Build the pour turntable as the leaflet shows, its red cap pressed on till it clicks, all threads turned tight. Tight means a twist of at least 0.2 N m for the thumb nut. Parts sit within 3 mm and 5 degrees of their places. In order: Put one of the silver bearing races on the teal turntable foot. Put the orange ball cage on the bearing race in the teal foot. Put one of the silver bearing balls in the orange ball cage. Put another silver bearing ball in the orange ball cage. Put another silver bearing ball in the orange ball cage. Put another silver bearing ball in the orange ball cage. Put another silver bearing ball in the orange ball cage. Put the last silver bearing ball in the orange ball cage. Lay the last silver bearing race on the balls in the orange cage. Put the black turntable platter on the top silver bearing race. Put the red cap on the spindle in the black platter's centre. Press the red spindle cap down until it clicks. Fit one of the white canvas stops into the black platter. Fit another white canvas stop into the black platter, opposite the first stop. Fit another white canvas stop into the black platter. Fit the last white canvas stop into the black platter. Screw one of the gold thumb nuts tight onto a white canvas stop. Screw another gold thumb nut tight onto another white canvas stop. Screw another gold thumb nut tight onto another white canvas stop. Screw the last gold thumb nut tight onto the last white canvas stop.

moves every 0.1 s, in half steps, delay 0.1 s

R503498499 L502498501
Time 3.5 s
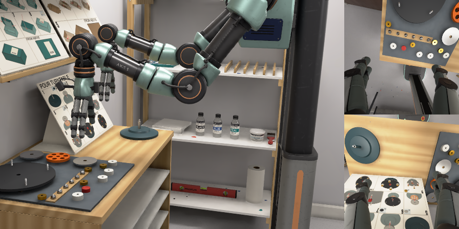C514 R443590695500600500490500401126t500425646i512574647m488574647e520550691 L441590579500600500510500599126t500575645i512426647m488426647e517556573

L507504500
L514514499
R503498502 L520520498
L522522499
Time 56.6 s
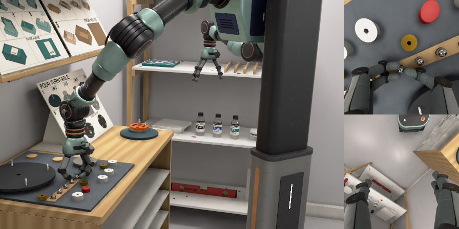C514 R548588798500600500414500449126t500425646i512574647m488574647e591548734 L428642604500600500433500426005t500512629i512489630m488491630e475524579

L503476499m500503499
L503462507499502502500
L507456516
L516464543500502500500
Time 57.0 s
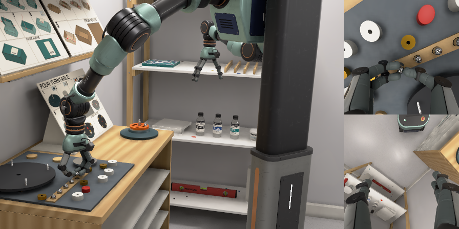C514 R547588798500600500414500449126t500425646i512574647m488574647e591548734 L428637604499600500432499427004t500512628i512489631m488492630e470514579

L524478568501504498500
L531486588501506498500
L534488599500506500500
L535488605500506500500
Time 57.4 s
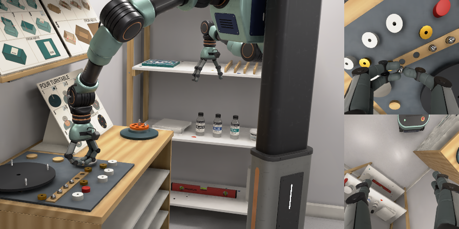C514 R548588798500600500414500449126t500425646i512574647m488574647e591548734 L433633619500600500430500429004t500512628i512489631m488492630e470516580

L533488604500506500500
L533488604500506500500
L535488605500506500500
L534488607502506501500t500496499i500506497m500503499
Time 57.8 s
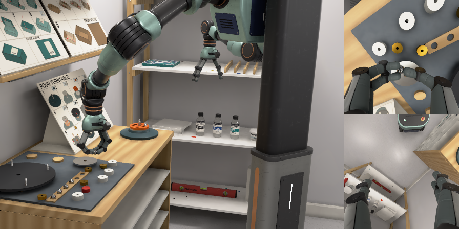C514 R548588798500600500414500449126t500425646i512574647m488574647e591548734 L440631641500600500427500432004t500512628i512489631m488492630e477533585

L533488604502506501500
L535488605500506500500
L536488603500506500500
L535488605500506500500
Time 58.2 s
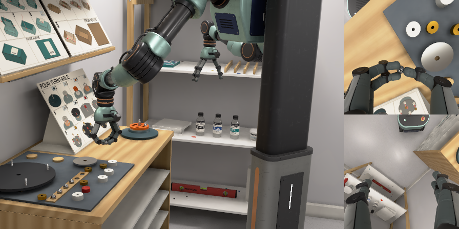C514 R547588798500600500414500449126t500425646i512574647m488574647e591548734 L446629663500600500424500435004t500512629i512489631m488492630e486551599

L533488604499506502500
L533488604499506502500
L535488605500506500500
L534488602500506500500
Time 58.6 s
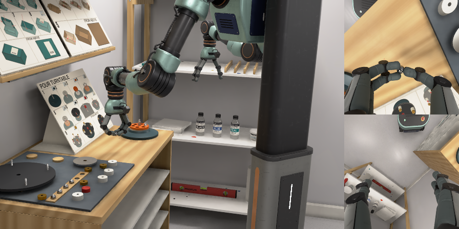C514 R548588798500600500414500449126t500425646i512574647m488574647e591548734 L453627685500600500421500438004t500512629i512489631m488492630e495563620

L533488604502506501500
L535488605502506501500
L535488605500506500500
L533490604499506502500
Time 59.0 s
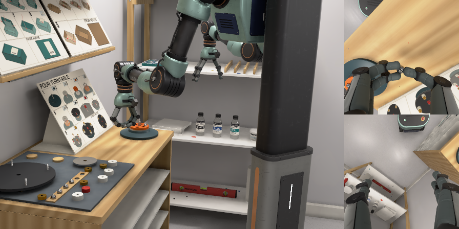C514 R548588798500600500414500449126t500425646i512574647m488574647e591548733 L460625707500600500419500442004t500512629i512489631m488492630e503565642

L533490604499506502500
L535492605502506501500
L533492604502506501500
L533494601502506501500
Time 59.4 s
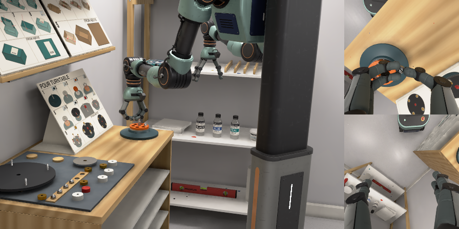C514 R548588798500600500414500449126t500425646i512574647m488574647e591548733 L466624729500600500416500446004t500512629i512489631m488492630e508561663

L530496590500506500500i500507495
L520498563
L512498538502502501500
L506500513
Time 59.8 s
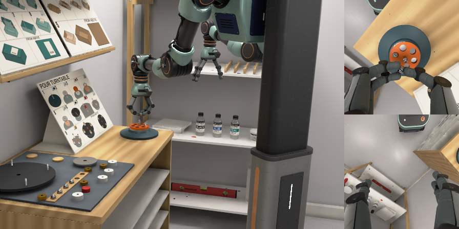C514 R548588799500600500414500449126t500425646i512574647m488574647e591548733 L471624746500600499414499448004t500512629i512489631m488492630e508554676

L504498500
hold
hold
L498514499
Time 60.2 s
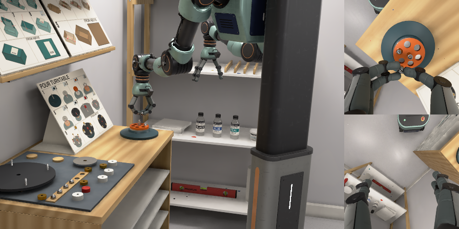C514 R548588798500600500414500449126t500425646i512574647m488574647e591548733 L472624747499600500414500449004t500512629i512489631m488492630e508554676

L497528501
L498538499
L499540497
L500532496
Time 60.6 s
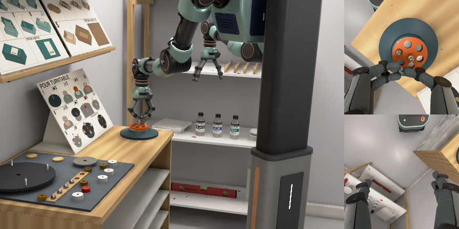C514 R548588798500600500414500449126t500425646i512574647m488574647e591548733 L472630747500600500414499449004t500512629i512489631m488492630e506552678

L501520498
L504510498
hold
L502498497
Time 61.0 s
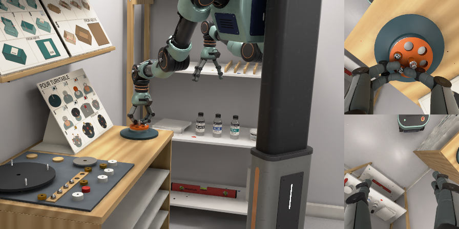C514 R548588798500600500414500449126t500425646i512574647m488574647e591548733 L472635747499600500414500449004t500512629i512489631m488492630e506551679

hold
Lt500497499i500505497m500502500
Lt500499500i500502499m500501500
L501496498t500501500i500499500m500499500
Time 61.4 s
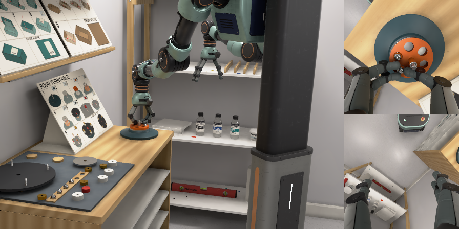C514 R548588798500600500414500449126t500425646i512574647m488574647e591548733 L472635747499600500414500449004t500512629i512489631m488492631e506551679

L501494498t500502500i500498500m500498500
L501490498t500503500i500496500m500496500
L502474497t500505500i500496500m500495500
L502458497i500496500m500493500
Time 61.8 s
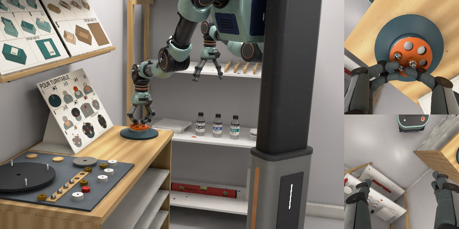C514 R548588798500600500414500449126t500425646i512574647m488574647e591548733 L471633747499600500414500449011t500515630i512486631m488488631e506552678

L501448494
L499450486498498499500
L492466463498492499500
L483486439500484500500
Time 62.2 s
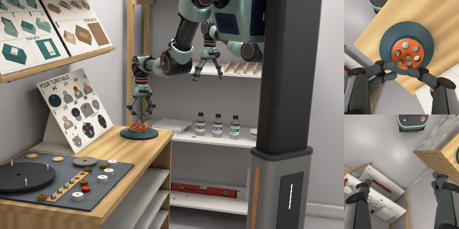C514 R548588798500600500414500449126t500425646i512574647m488574647e591548733 L471623744500600500415500447017t500518630i512483631m488483631e508555674

L474500412501478498500i500500499
L468502397501476498500
L468504390498474499500
L469506388498474499500
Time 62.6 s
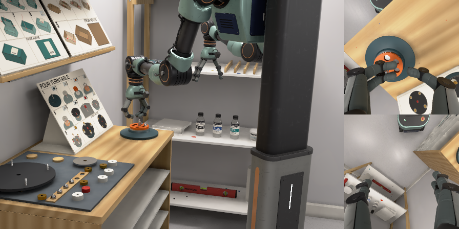C514 R548588798500600500414500449126t500425646i512574647m488574647e591548733 L465624725500600500425500433017t500518630i512484630m488483631e506563656

L469506393498474499500
L468506390498472499500
L470506394498474499500
L470508391498474499500
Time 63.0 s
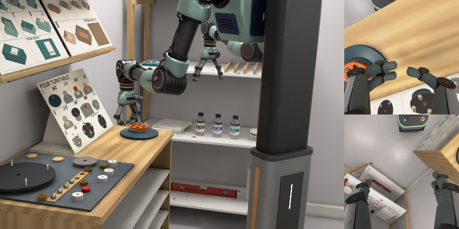C514 R548588798500600500414500449126t500425646i512574647m488574647e591548734 L458625702501600499440500420018t500518630i512483630m488483631e500565635

L468508390498474499500
L468508390498472499500
L470506391500474500500
L469508388500474500500
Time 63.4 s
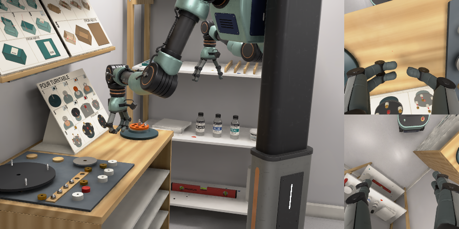C514 R548588798500600500414500449126t500425646i512574647m488574647e591548734 L451627680501600499456500410018t500518630i512483630m488483631e491559612

L470506391498474499500
L470506394498474499500
L470506394498474499500
L471506392500474500500
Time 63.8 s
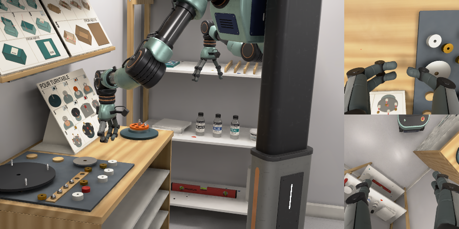C514 R547588798500600500414500449126t500425646i512574647m488574647e591548734 L445629658502600498473499404017t500518630i512483630m488483631e482545594

L470506391500472500500
L470506391500472500500
L469506393498474499500
L471506392498474499500
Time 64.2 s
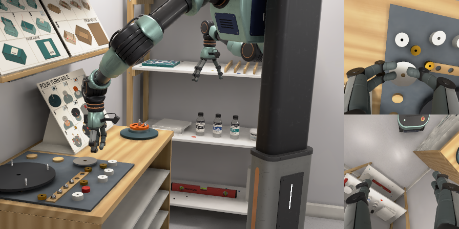C514 R547588798500600500414500449126t500425646i512574647m488574647e591548734 L438631635503600498493499400017t500518630i512483630m488483631e473526583

L471506392499474502500
L470506394499474502500
L470506391500474500500
L472506395500474500500
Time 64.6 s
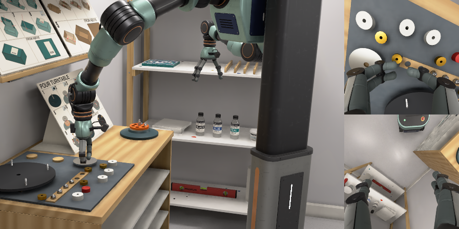C514 R548588798500600500414500449126t500425646i512574647m488574647e591548734 L431633613503600499512498401017t500518630i512483630m488483631e468513580

L475504401499476502500
L479504418500480504500
L486510445501488505500
L495516469502494504500
